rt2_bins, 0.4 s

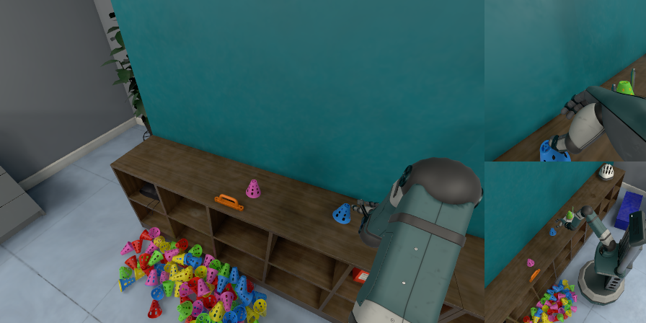R 602 -276 131, 80 17 -58, 21 -98 0, 46, tips 15 17 124, 21 77 125, 4 78 125. Base. Camera 25 177 834, 76 4 -65, 5 -100 0

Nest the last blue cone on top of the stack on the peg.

0 134 139 122 128 128 132 133 128 128 128 128 128 128 128 128 128 128 128 128
